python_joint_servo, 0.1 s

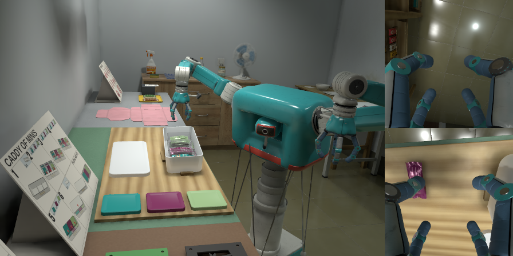R joints 112 104 -90 134 111 -92 36, 316 -376 910, -4 -8 -100, 97 26 -6, 81, tips 0 -48 123, 47 0 123, 0 47 123, -47 0 123. L joints 97 110 -66 116 -63 104 -116, 335 443 990, -1 0 -100, -85 -52 1, 57, tips 0 35 123, 35 0 123, 0 -35 123, -35 0 123. Torso joints 283. Base. Camera 1208 865 1323, -59 -75 -30, -80 60 5
right.servo_j([1.950, 1.815, -1.573, 2.334, 1.942, -1.608, 0.623])
right.gripper.move(0.081)
right.move_thumb(0.000, -0.048, 0.123)
right.move_index(0.047, 0.000, 0.123)
right.move_middle(0.000, 0.047, 0.123)
right.move_ring(-0.047, 0.000, 0.123)
left.servo_j([1.699, 1.916, -1.153, 2.027, -1.092, 1.815, -2.021])
left.gripper.move(0.057)
left.move_thumb(0.000, 0.035, 0.123)
left.move_index(0.035, 0.000, 0.123)
left.move_middle(0.000, -0.035, 0.123)
left.move_ring(-0.035, 0.000, 0.123)
torso.move(0.283)
base.move(0.000, 0.000, 0.000)

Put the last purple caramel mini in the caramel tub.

right.servo_j([1.880, 2.082, -1.601, 2.374, 1.896, -1.548, 0.404])
right.gripper.move(0.082)
right.move_index(0.048, 0.000, 0.123)
right.move_middle(0.000, 0.048, 0.123)
right.move_ring(-0.048, 0.000, 0.123)
left.servo_j([1.698, 1.916, -1.153, 2.027, -1.094, 1.814, -2.022])
left.move_thumb(0.000, 0.034, 0.123)
left.move_middle(0.000, -0.035, 0.124)
